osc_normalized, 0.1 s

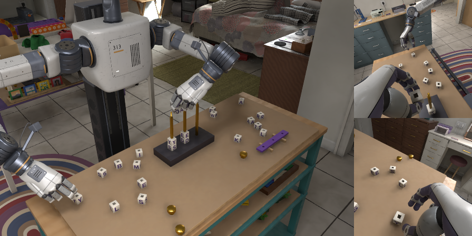R 453 -466 883, -10 39 -91, 97 25 0, 36, tips 15 22 124, 23 72 125, 6 72 125, -10 40 66, -21 39 60. L 513 -58 1033, -40 -1 -91, -4 100 1, 19, tips 15 -30 124, 24 -64 125, 7 -63 126, -10 -42 56, -22 -42 51. Base. Camera 1189 -668 1564, -63 56 -53, 67 74 -1

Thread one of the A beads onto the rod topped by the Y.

[0.000, 0.000, 0.000, 0.000, 0.000, 0.000, 0.26, 0.000, 0.000, 0.000, 0.000, 0.000, 0.000, 0.000, 0.000, 0.000, 0.000, 0.000, 0.000, 0.000, 0.000, 0.000, -0.001, -0.010, 0.002, 0.000, 0.000, 0.000, 0.92, 0.000, 0.000, 0.000, 0.000, 0.000, 0.000, 0.000, 0.000, 0.000, 0.000, 0.000, 0.000, 0.000, 0.000, 0.000, 0.000, 0.000, 0.000]
